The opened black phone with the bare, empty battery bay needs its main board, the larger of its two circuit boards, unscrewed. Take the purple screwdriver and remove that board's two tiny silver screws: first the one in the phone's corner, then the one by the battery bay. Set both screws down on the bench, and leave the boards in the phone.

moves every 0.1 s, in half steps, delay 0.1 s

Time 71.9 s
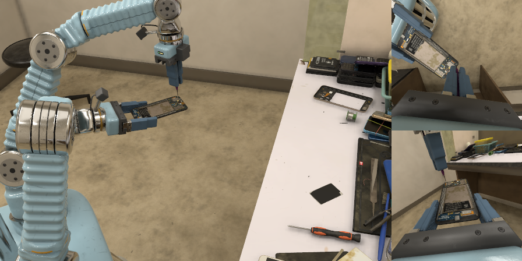C538 R461671489589521541542500409075e429614402 L479658506500600500564500577007e403623497

L501496498500614500500
L498496499501614498500
L499496497501612498500
L501498498500612500500
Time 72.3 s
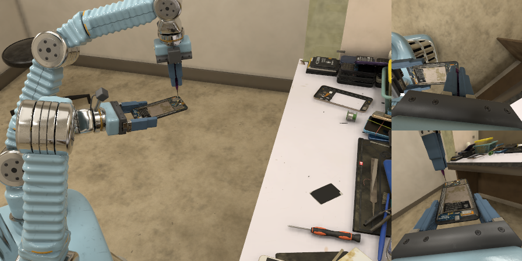C538 R461671489589521541542500409075e429614402 L479658506500600500600500507007e403624500

L501498498500614500500
L500498500500612500500
L499496497500614500500
L499496497500606500500
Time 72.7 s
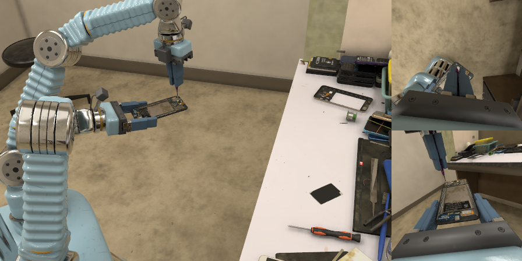C538 R461671489589521541542500409075e429614402 L479658506500600500575500433007e403625502

L497496495501568498500
L499496497501528498500
L499496497
hold
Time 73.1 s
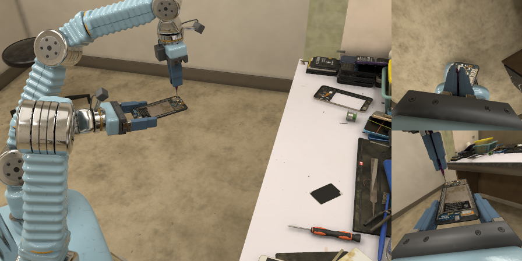C538 R461671489589521541542500409075e429614402 L479658505501600500542500409007e403626503

hold
L499500497
L499504497
hold
L498500499
